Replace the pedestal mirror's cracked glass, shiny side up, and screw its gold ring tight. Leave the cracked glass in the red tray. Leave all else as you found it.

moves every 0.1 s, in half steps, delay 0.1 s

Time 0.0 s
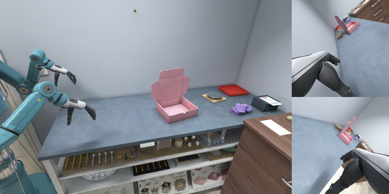C529 R418619411500600500590500544096t515488623i521606624m504606625e369597337 L363606494500600500410500456096t515512623i521394624m504394625e293610495

hold
Lm500502500
Li498500500m500519499
Li496500500m500544485
Li495500500m501556462
Li496500500m502543456
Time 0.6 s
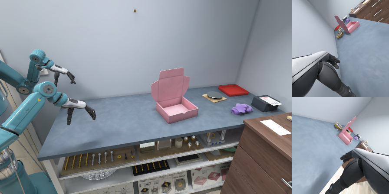C529 R418619411500600500590500544096t515488623i521606624m504606625e369597337 L363606494500600500410500456087t515512623i519395624m504425619e293610495

Lm502520467
hold
Lm500502493
Lm500500495
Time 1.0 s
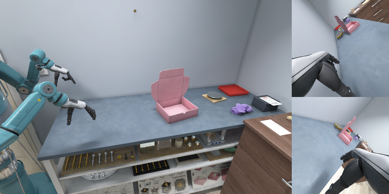C529 R418619411500600500590500544096t515488623i521606624m504606625e369597337 L363606494500600500410500456071t515512623i516395624m506456579e293610495

Rm500498500
Ri498500500m500481499
Ri496500500m500456485
Ri495500500m501444462
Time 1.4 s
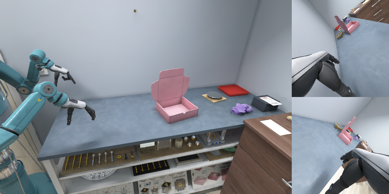C529 R418619411500600500590500544096t515488623i521606624m504602625e369597337 L363606494500600500410500456072t515512623i516395624m506456574e293610495

Ri496500500m502457456
Rm502480467
hold
Rm501498493
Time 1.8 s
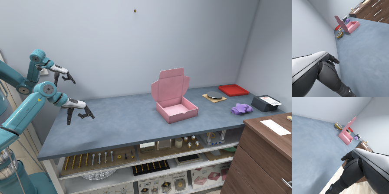C529 R418619411500600500590500544072t515488623i516605624m506544580e369597337 L363606494500600500410500456072t515512623i516395624m506456574e293610495

Rm500500495
B499499502
B497495508
B494490515
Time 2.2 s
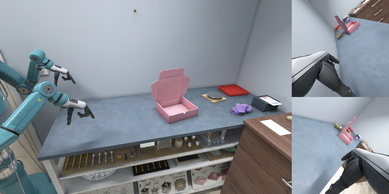C529 R418619411500600500589500545072t515488623i516605624m506544575e369597337 L362606494500600500411500455072t515512623i516395624m506456574e293610495

B492484523
B489479531
B486474539
B484470545
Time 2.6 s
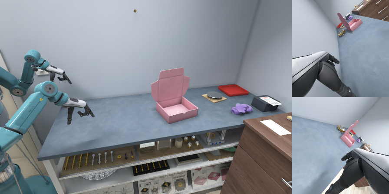C529 R417619413500600500586500552072t515488623i516605624m506544574e373597336 L355606492500600500414500448072t515512623i516395624m506456574e287610488

B482466551
B480462557
B479458563
B477455568
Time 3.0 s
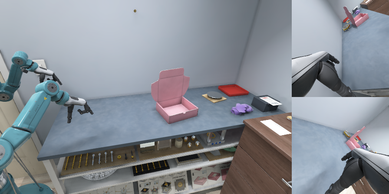C529 R415619418500600500576500565072t515488623i516605624m506544574e383597334 L341606485500600500424500435072t515512623i516395624m506456574e275610472

B476452572
B475449575
B474447578
B473445580
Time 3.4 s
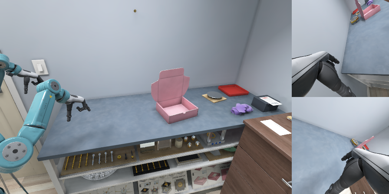C529 R411619423500600500560500580072t515488623i516605624m506544574e398597335 L323606472500600500440500420072t515512623i516395624m506456574e263610446

B473444582
B473444583
B473444583
B473445582
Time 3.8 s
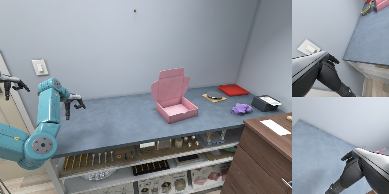C529 R405619428500600500538500592072t515488623i516605624m506544574e414597340 L308606454500600500462500407072t515512623i516395624m506456574e256610413

B474446580
B474447578
B475449576
B476452572
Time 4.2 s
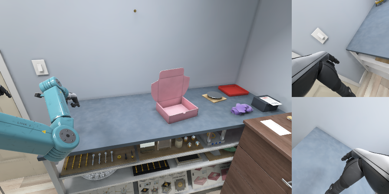C529 R398619431500600500515500599072t515488623i516605624m506544574e429597348 L298606433500600500486500401072t515512623i516395624m506456574e257610381

B477455567
B479458562
B481462557
B482466551
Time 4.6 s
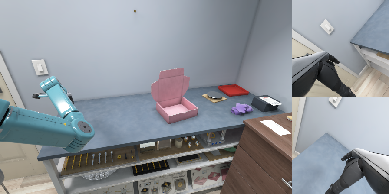C529 R392619433500600500494500600072t515488623i516605624m506544574e439597358 L293606415500600500506500400072t515512623i516395624m506456574e264611354

B484470545
B486475538
B489480531
B492485523
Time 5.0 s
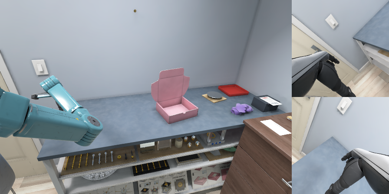C529 R388619433500600500481500598072t515488623i516605624m506544574e445597365 L293606402500600500519500402072t515512623i516395624m506456574e272610337

B495490516
B497495508
hold
hold
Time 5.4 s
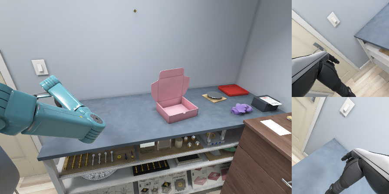C529 R386619433500600500477500597072t515488623i516605624m506544574e446597368 L293606398500600500523500403072t515512623i516395624m506456574e275610331

hold
hold
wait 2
B500497500
B500492500
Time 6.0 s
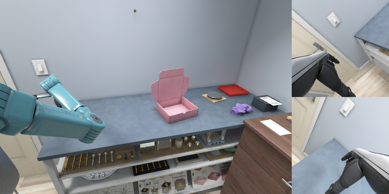C529 R386619433500600500478500597072t515488623i516605624m506544574e446597368 L292606398500600500523500403072t515512623i516395624m506456574e275610331

B500485500
B500479500
B500474500
B500469499
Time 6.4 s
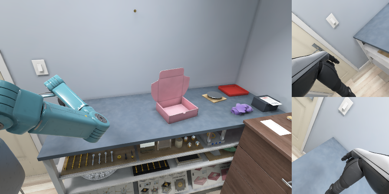C529 R392619434500600500478500597072t515488623i516605624m506544574e452597369 L298606400500600500523500403072t515512623i516395624m506456574e281610333

B500464499
B501459500
B501454500
B500449500
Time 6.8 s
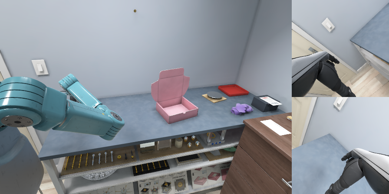C529 R407619438500600500478500597072t515488623i516605624m506544574e467597373 L313606403500600500522500403072t515512623i516395624m506456574e296610336

B500445499
B500442499
B500439499
B501436500
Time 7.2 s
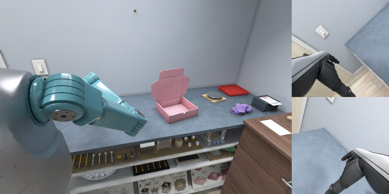C529 R430619443500600500478500598072t515488623i516605624m506544574e490597378 L337606409500600500522500402072t515512623i516395624m506456574e319610342

B501433500
B500431499
B500429499
B501428499
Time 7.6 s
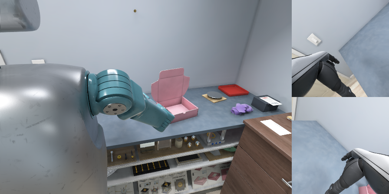C529 R459619450500600500478500598072t515488623i516605624m506544574e519597385 L365606416500600500522500402072t515512623i516395624m506456574e348610349

B501427500
B500427500
B500427499
B500427499
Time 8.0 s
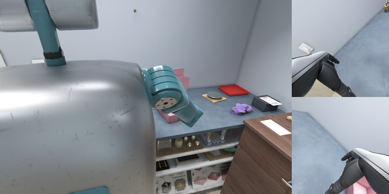C529 R490619457500600500478500598072t515488623i516605624m506544574e550597392 L396606423500600500522500402072t515512623i516395624m506456574e379610356

B501428499
B501429499
B500431499
B500434500
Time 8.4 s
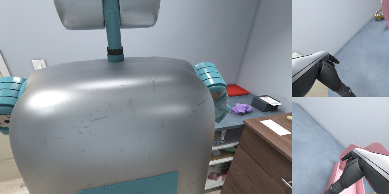C529 R522619464500600500478500598072t515488623i516605624m506544574e581597399 L428606431500600500522500402072t515512623i516395624m506456574e410610363

B500437500
B501440500
B501443499
B500447499
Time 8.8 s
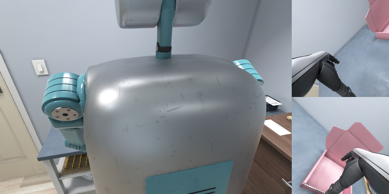C529 R549619470500600500479500598072t515488623i516605624m506544574e609597405 L455606437500600500522500402072t515512623i516395624m506456574e437610370

B500451500
B500456500
B500461499
B500465499
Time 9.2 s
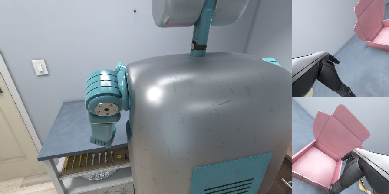C529 R569619475500600500479500598072t515488623i516605624m506544574e630597409 L474606441500600500521500402072t515512623i516395624m506456574e459610375

B500470500
B500476500
B501482500
B501488500
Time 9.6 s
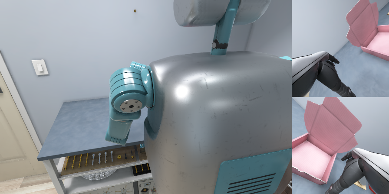C529 R584619478500600500479500598072t515488623i516605624m506544574e643597412 L490606444500600500521500402072t515512623i516395624m506456574e472610377

B500493500
hold
hold
hold
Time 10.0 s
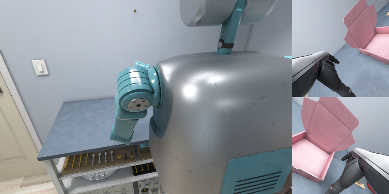C529 R588619479500600500479500598072t515488623i516605624m506544574e647597413 L493606445500600500521500402072t515512623i516395624m506456574e475610378

hold
hold
hold
hold
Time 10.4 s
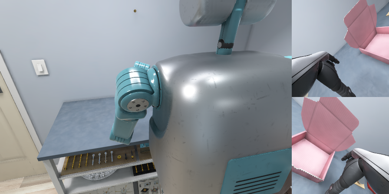C529 R587619479500600500479500598072t515488623i516605624m506544574e646597413 L493606445500600500521500402072t515512623i516395624m506456574e475610378

R502490500t500505501i500490501 L502500502t500495501i500510501
R508478502500504500500t500510501i500485501 L508500506t500490501e490494508
R522468509502510502500t500511501i500484501 L519500517500498502500t500489501i500509501e487486518
R537462515504516504500t500513500i500494500 L533502529500494502500t500494500i500506500e491478532
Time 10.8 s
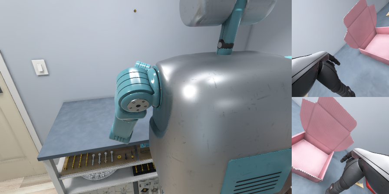C529 R588617479500600500480500598063t515492624i516596625m506544574e647596414 L494606446500600500521500402063t515508624i516403625m506456574e475610379

R557464520506524506500t500504501i500495501 L550506544500492502500t500495500e494470546
R571470525508530508500t500518501i500481500m500500498 L564510554500492502500t500495501i500506501e498460558
R579476527510534510500t500504500i500498500m500499500 L570514561500492502500t500485501i500514501m500500497e506454562
R583480529510536510500t500512499i500491499m500500499 L574518565500490502500t500498500i499500500m500501500e516448565
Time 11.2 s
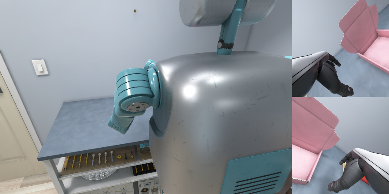C529 R601609484495600505499495600039t515508625i515580626m506544574e651593412 L505607456498600499527500404050t515498625i516410626m506456574e473604388

R585484529510538508500t500497499i500509500m500500501 L576524565500490502500e524446563
R585488529508538508500t500496500 L576532565500490502500m500500502e540454556
R581492529510536508500t500494500 L574542565500490502500e563470540
R579494527510534508500 L574554563500492502500e575478531
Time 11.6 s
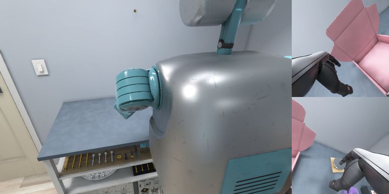C529 R616606489491599512523490597039t515509625i515584626m506544574e657592408 L518612468495600498533500406048t515496625i515410625m506457574e478593401

R569496523508530508500 L566568554500492502500e565476526
R557498520506526506500 L554582546e549472524
R537500515504518504500 L535586531502496500500e531478515
R522500507504510502500 L519584517e520486507
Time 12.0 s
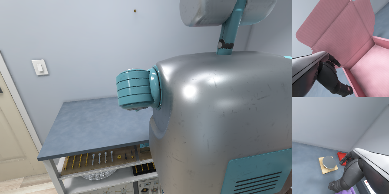C529 R632605495488597521546487588044t515506625i515587626m506544574e659592406 L533628481493600496539500408049t515497624i515409625m506456575e492587407

L508580504e508494502
R502500500 L500572500e502498502
L496560498e500500502
L496546498500500498500e500498502
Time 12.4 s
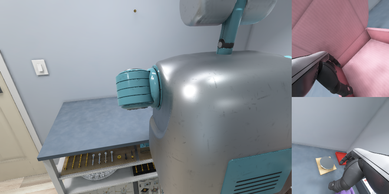C529 R634605496488597522549486586044t515506625i515587626m506544574e660592405 L534644482493600497540500408049t515497624i515409625m506456575e495585409

L490530494e490500502
L482518491e478502499
L478510491e472504497
L480502491e474504497
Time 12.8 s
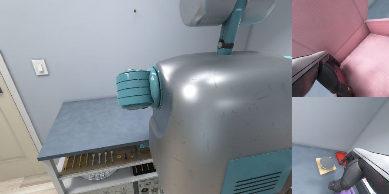C529 R634605496488597522549486586044t515506625i515587626m506544574e660592405 L532650481493600497540500408049t515497624i515409625m506456575e493585409

L482500491e476504497
L482500493
hold
L496500498m500500499
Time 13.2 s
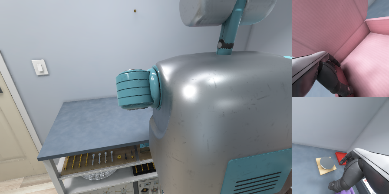C529 R634605496488597522549486586044t515506625i515587626m506544574e660592405 L527650479494600497540500408049t515497624i515409625m506456575e488586408

hold
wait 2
L492500498
L484500495
L474500491
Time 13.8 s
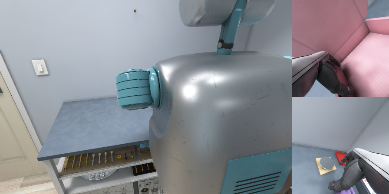C529 R634605496488597522549486586044t515506625i515587626m506544574e660592405 L527650479494600497540500408049t515497624i515409625m506456574e487586408

L464502489m500500501
L453502484
L443500482
L433500480e433498480
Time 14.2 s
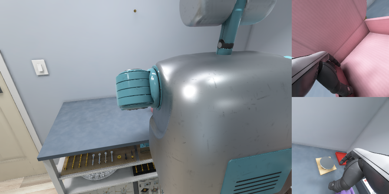C529 R634605496488597522549486586044t515506625i515587626m506544574e660592405 L520650476494600497540500408049t515497624i515409625m506456574e479587406

L423500475e427494475
L415500473e421494469
L411500471e421494463
L409502469e425490459
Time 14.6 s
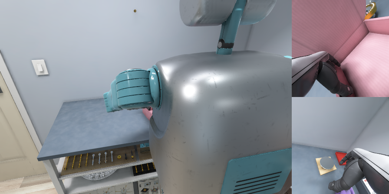C529 R634605496488597522549486586044t515506625i515587626m506544574e660592405 L506650472493600498540500408049t515497624i515409625m506456575e464587400

L409500469
L409500469
L409500471m500500499
L409502471
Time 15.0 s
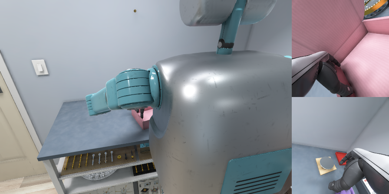C529 R634605496488597522549486586044t515506625i515587626m506544574e660592405 L485650464494600497540500408049t515497624i515409625m506456575e448584391

L409502471e444476452
L409500471e448472452
L407500471e452472450
L407500469e458474448
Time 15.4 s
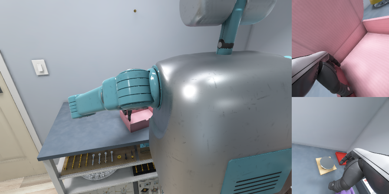C529 R634605496488597522549486586044t515506625i515587626m506544574e660592405 L466650458494600497540500408049t515497624i515409625m506456574e437580380

L409500469m500500501e462474451
L409500471e466472453
L409500471
L413500473
